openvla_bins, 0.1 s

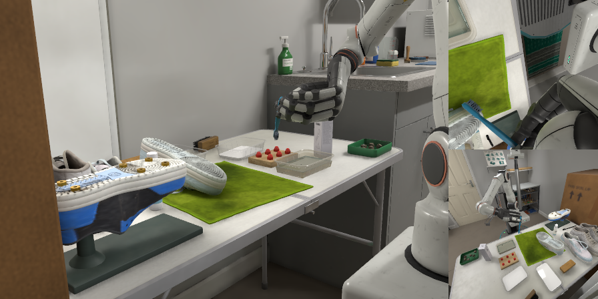R 143 -99 1063, -97 22 -11, 25 85 -47, 0, tips 22 55 176, 29 76 178, 7 74 177, -17 71 172, -39 74 155. Base. Camera 1072, -3 -97 -24

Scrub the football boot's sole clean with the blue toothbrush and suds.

117 130 110 135 118 126 0 128 128 128 128 128 128 128 128 128 128 128 128 128 128 128 128 128 128
